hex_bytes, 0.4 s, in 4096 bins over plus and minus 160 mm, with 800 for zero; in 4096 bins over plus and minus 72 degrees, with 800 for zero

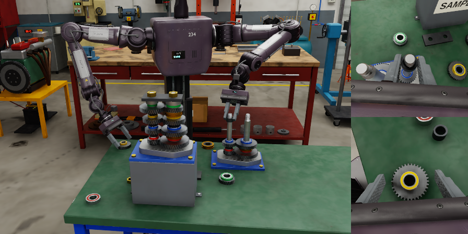R -265 688 1483, 59 75 -28, -43 0 -90, 89. L 215 514 1320, -29 69 -67, -92 0 40, 28. Base. Camera 719, -1 36 93, 100 2 0

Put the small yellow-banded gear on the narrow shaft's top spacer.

7AB80286D8008017FD8D957B7FAA50800800800FFF800800800
